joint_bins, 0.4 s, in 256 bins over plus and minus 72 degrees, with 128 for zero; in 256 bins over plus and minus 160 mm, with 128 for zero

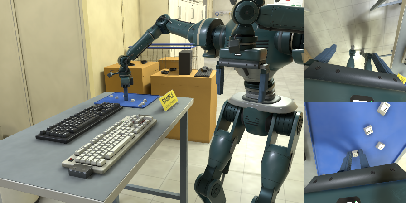R joints 38 108 -80 88 -70 51 15, 210 -650 16, 0 0 -100, -66 -76 0, 23. L joints 101 38 -88 92 -81 98 -125, 489 170 228, 0 0 -100, 0 -100 0, 110. Torso joints 388. Base. Camera 1171 508 419, -68 -68 -28, -70 72 -3

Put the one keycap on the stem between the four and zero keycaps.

128 129 129 129 128 129 127 32 128 128 128 128 128 128 128 255 128 128 128 128
